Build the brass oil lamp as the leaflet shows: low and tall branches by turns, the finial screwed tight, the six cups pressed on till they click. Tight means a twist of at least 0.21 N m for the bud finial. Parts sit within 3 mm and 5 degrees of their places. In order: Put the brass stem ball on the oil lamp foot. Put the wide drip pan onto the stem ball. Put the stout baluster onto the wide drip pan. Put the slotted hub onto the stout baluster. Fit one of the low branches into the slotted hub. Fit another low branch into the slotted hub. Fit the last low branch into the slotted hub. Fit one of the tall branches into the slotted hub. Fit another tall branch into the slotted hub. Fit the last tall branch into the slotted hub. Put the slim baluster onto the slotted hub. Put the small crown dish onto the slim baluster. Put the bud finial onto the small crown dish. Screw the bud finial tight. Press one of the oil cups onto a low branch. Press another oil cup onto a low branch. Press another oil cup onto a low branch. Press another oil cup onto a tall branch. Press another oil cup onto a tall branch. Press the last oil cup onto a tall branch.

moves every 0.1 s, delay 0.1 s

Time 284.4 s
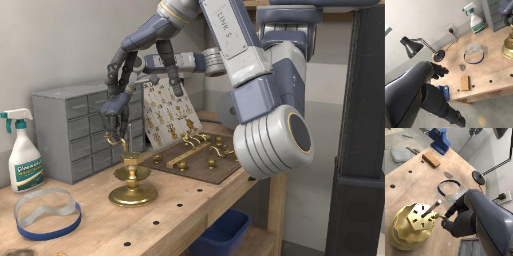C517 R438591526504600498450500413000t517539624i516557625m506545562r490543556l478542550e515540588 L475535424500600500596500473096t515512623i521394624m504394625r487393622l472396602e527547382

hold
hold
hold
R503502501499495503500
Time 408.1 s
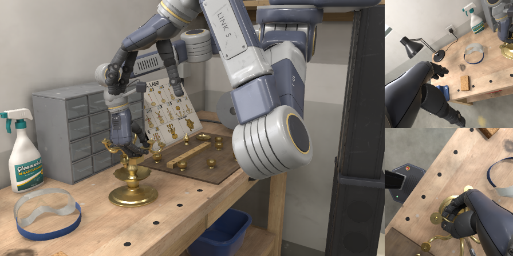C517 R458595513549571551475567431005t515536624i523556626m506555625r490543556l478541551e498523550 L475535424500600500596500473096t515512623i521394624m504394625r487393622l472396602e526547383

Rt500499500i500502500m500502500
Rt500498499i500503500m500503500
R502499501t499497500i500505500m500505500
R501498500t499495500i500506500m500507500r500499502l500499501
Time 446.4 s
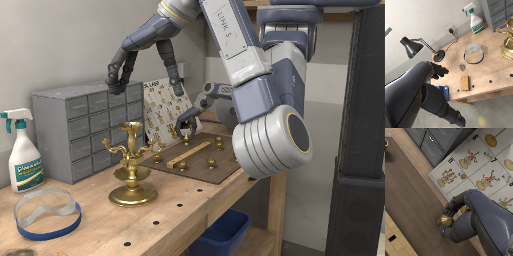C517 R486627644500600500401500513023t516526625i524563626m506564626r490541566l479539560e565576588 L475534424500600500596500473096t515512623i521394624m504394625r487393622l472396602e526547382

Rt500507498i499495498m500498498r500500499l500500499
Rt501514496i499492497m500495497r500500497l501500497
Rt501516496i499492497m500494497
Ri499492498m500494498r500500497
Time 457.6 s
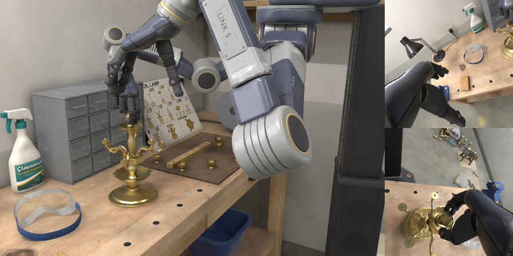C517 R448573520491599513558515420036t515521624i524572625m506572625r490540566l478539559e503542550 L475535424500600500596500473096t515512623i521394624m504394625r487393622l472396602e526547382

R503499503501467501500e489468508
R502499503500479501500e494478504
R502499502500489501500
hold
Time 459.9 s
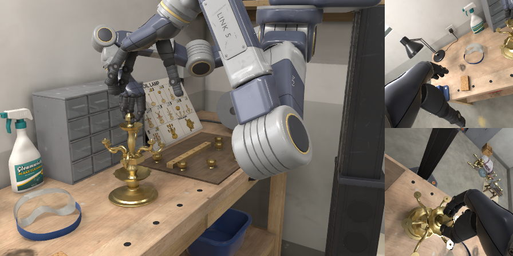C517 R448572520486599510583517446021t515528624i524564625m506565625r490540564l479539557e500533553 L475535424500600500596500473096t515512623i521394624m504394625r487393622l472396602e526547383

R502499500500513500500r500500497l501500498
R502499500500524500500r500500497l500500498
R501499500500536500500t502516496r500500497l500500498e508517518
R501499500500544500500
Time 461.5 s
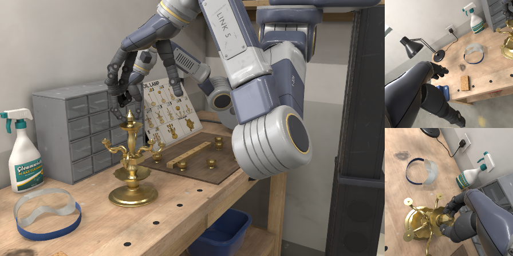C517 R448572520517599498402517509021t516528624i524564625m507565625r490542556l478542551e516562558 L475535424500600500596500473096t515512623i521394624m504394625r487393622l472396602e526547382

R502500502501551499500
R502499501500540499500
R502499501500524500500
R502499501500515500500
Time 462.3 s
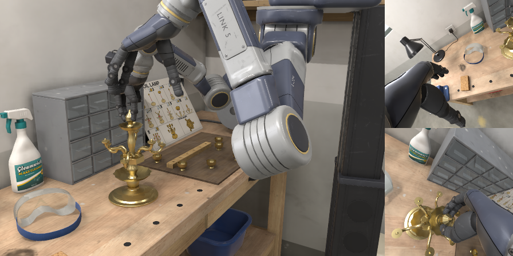C517 R448573520511598486435517574021t515528624i524564625m507565625r490542556l478542551e513559548 L475535424500600500596500473096t515512623i521394624m504394625r487393622l472396602e526547382

R501498499500510500500e482469532
R501499501500512500500e482464533
R502500501499522499500e480453525
R503500501499536499500e478442515
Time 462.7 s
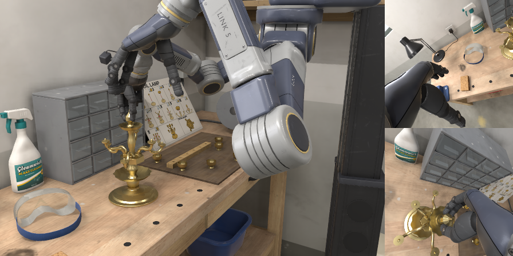C517 R448573520507599485454517587021t515529624i524564625m507565625r490542556l478542551e505543560 L475534424500600500596500473096t515512623i521394624m504394625r487393622l472396602e526547383

R503500502499545499500e480441501
R503500502499549499500e485449489
R503499501499548500500e490462483
R503499501500542500500e494475481
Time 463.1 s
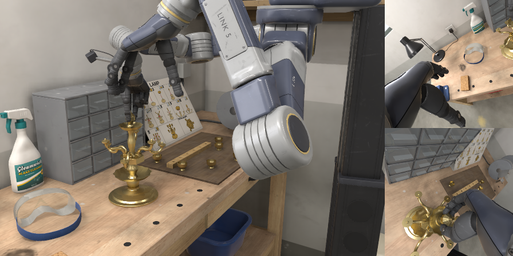C517 R448573520496598483521517596021t516529624i524564625m507565625r490542556l478542551e498522557 L475535424500600500596500473096t515512623i521394624m504394625r487393622l472396602e526547383

R503499501500532499500e497485484
R502499501499521500500e499490492
R502499501499511500500
hold
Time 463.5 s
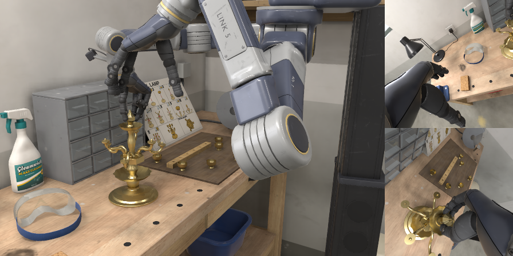C517 R448573521491598485553517583021t516529624i524564625m507565625r490542556l478542551e498517553 L475535424500600500596500473096t515512623i521394624m504394625r487393622l472396602e526547382

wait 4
R502499502
hold
hold
Rt501508498i499496499m500496499r500501500
Rt500501500i500500501m500499500r500500499
Rt500499500i500502500m500502500r500499500
Rt500498500i500503500m500503500r500499500
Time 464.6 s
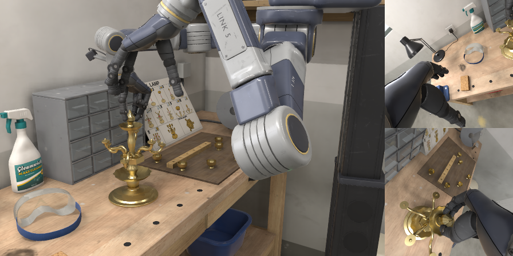C517 R448572521491598485553517583024t516526624i524565626m507565625r490542556l478542551e498517553 L475535424500600500596500473096t515512623i521394624m504394625r487393622l472396602e526547382

Rt500497500i500504500m500504500
Rt500495500i500506500m500505500r500500502l500499501
Ri500505500m500504500r500499504l501497503
Rt500498500m500503500r500499507l501498505
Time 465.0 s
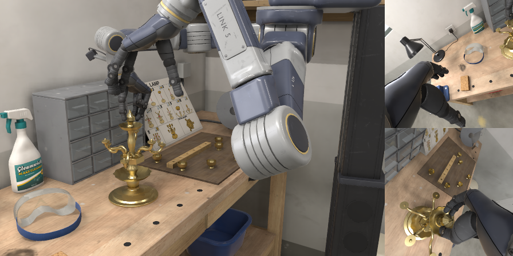C517 R448572521491598485553517583034t515522624i524571626m507571625r490541558l478540552e498517554 L475535424500600500596500473096t515512623i521394624m504394625r487393622l472396602e526547382

Rl500499503
Rl500500502
R501499501500496500500r500500502l500500502
R501499501500488500500r500500502
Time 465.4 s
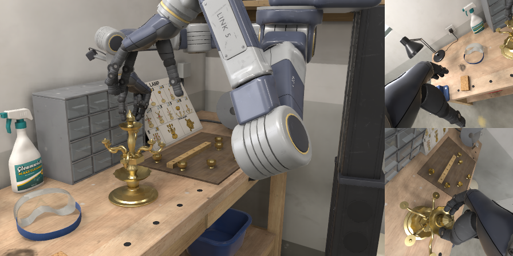C517 R448572521491598485551517584035t515522624i524572626m507572625r490540563l478539556e498517554 L475535424500600500596500473096t515512623i521394624m504394625r487393622l472396602e526547382

R501499501500476501500r500500502
R501499501500463501500r500500502l501500502e503493519
R501499501500454500500
R500500501500450500500e505490526
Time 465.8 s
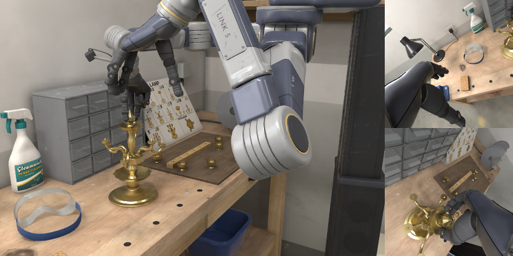C517 R448572521499598483503517598035t515522624i524572626m507572625r490540566l479539558e498515561 L475535424500600500596500473096t515512623i521394624m504394625r487393622l472396602e526547382

R500500501500448500500l500500501
R501499500500448500500
R501499499499448500500e512494533
R501499499499447500500
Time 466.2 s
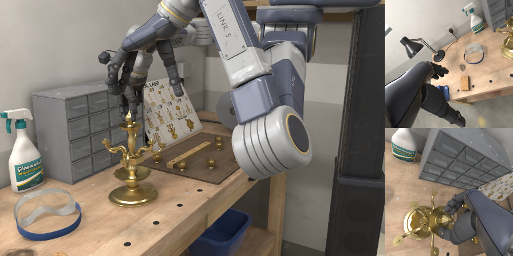C517 R448572520512598487432518571035t515522624i524572626m507572625r490540566l479539559e502512575 L475535424500600500596500473096t515512623i521394624m504394625r487393622l472396602e526547382

R501499500500447500500e515499532
R501499500500448500500
R502500500499449500500e514507525
R502500499499449500500
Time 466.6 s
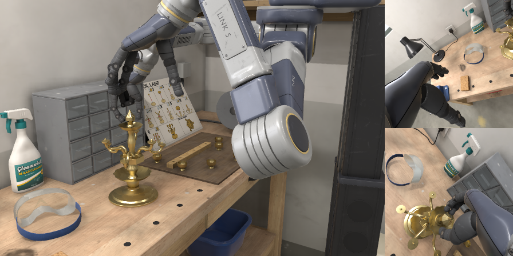C517 R448572521518598500402518501035t515522624i524572626m507572625r490540566l479539559e508513587 L475535424500600500596500473096t515512623i521394624m504394625r487393622l472396602e526547383

R501499499499450501500e511511516
R501499500499451501500
R502499500499452500500
R503500500500453500500e498515495
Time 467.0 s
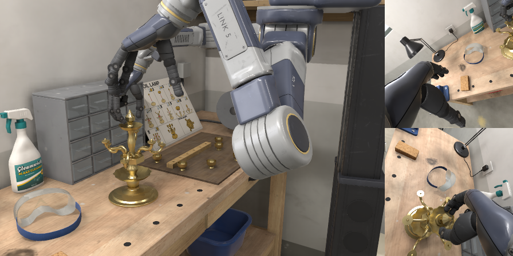C517 R448572520513598512427518434035t515522624i524572626m507572625r490540566l479539559e511519591 L475535424500600500596500473096t515512623i521394624m504394625r487393622l472396602e526547382

R503500500500452500500
R502499500500450501500
R503499500499448501500e486506476
R503499501499447500500
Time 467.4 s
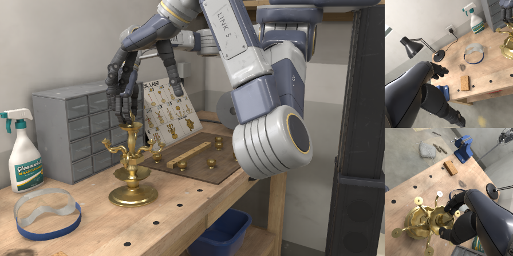C517 R448572520502599517492517402035t515522624i524572626m507572625r490540566l479539559e507523584 L475535424500600500596500473096t515512623i521394624m504394625r487393622l472396602e526547383

R503499501500448500500
R503500501500452501500e483491464
R503499501500459501500
R502499502500472500500
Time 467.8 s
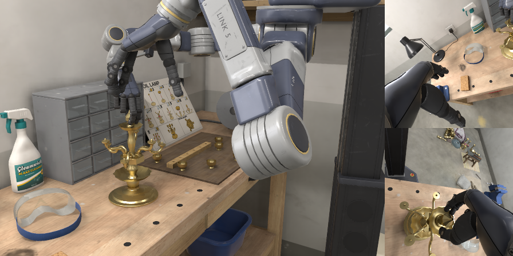C517 R448572520490599513558517421035t515522624i524572626m507572625r490540566l479539559e501520570 L475535424500600500596500473096t515512623i521394624m504394625r487393622l472396602e526547383

R502499502500484500500
R502499502501492501500
hold
R501500501500500500500
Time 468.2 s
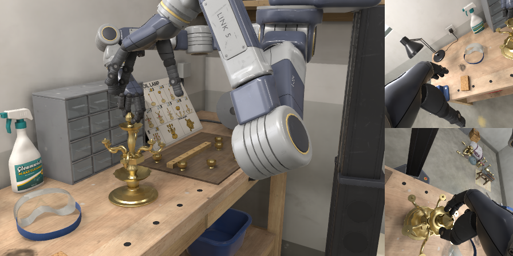C517 R448572521488598512570517431035t515522624i524572626m507572625r490540566l479539559e500520566 L475535424500600500596500473096t515512623i521394624m504394625r487393622l472396602e526547383

hold
R502499500
hold
Rt500504500i500495500m500496500
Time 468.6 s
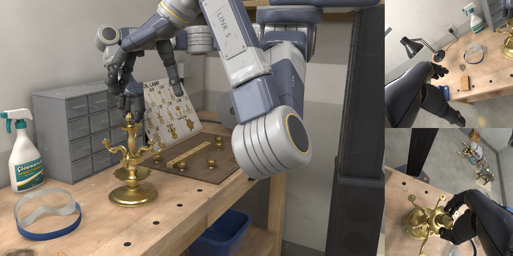C517 R448572520488599512570517431035t515522624i524572626m507572625r490540566l479539559e500520566 L475535424500600500596500473096t515512623i521394624m504394625r487393622l472396602e526547383

Rm500495500
Rt500504500i500494500m500495500
Rt499504500i500494500m500495500
Ri500494500m500495500
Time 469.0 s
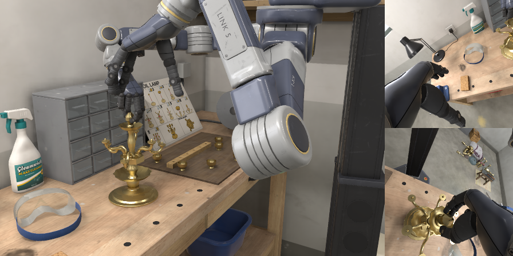C517 R448572520488599512570517430025t515526624i524566626m507567625r490540566l479539559e500520566 L475535424500600500596500473096t515512623i521394624m504394625r487393622l472396602e526547383

Rt500504500i500499500m499500500
Rt500503499i499497499m500498499
Rt501509498i499495498m500496498r500501498l500500499
Rt501515496i499491497m500492497r500500497l501500497
Rt501516495i499490497m499491497
R502500501500502500500t501516495r500500497
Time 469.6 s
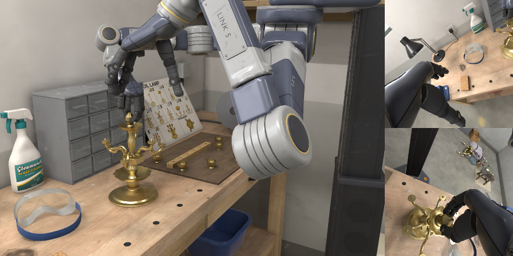C517 R448572520488599512570517430021t515528624i524564625m506565625r490540564l479539557e500520566 L475535424500600500596500473096t515512623i521394624m504394625r487393622l472396602e526547382

R501500501500509500500i498490497r500500497l501500498
R501499500500518500500m500492497l500500498
R501499500500530501500r500500497l500500498e508504524
R500500500500541501500l500500498
